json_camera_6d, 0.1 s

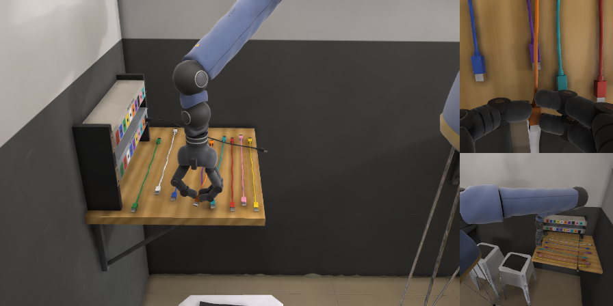R -91 129 1177, -1 88 47, 99 7 -12, 5, tips 0 -17 158, 15 7 160, -15 14 160. Base. Camera 1557, 1 -88 -47
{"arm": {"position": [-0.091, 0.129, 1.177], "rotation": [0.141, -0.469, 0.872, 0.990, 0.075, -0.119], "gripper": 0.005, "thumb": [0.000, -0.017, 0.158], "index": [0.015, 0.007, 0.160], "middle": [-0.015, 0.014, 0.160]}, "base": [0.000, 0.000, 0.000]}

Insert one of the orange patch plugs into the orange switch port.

{"arm": {"position": [-0.097, 0.149, 1.155], "rotation": [0.175, -0.465, 0.868, 0.985, 0.090, -0.150], "gripper": 0.000, "thumb": [0.000, -0.014, 0.156], "index": [0.015, 0.004, 0.159], "middle": [-0.015, 0.012, 0.159]}, "base": [0.000, 0.000, 0.000]}
